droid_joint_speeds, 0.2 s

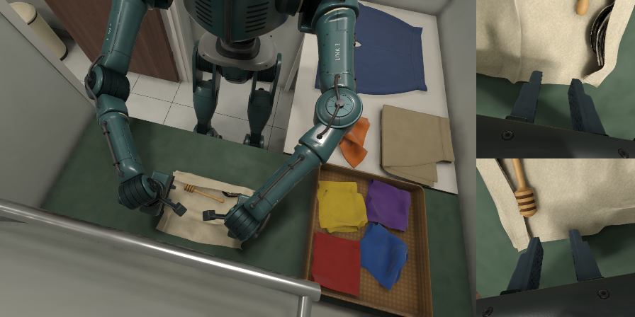R joints 60 14 -59 59 62 -100 -46, 530 -115 848, -20 3 -98, 97 -12 -20, 31. L joints 82 10 -107 47 102 -82 -62, 552 120 848, -20 4 -98, -97 13 21, 31. Torso joints 420. Base. Camera 638 89 1530, -36 -2 -93, -17 99 5

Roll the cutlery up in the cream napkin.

[0.12, -0.11, -0.05, -0.27, -0.22, 0.30, -0.15, 0.69, 0.01, -0.04, 0.05, -0.12, -0.17, 0.26, -0.04, 0.72, 0.000, 0.000, 0.000, 0.00]
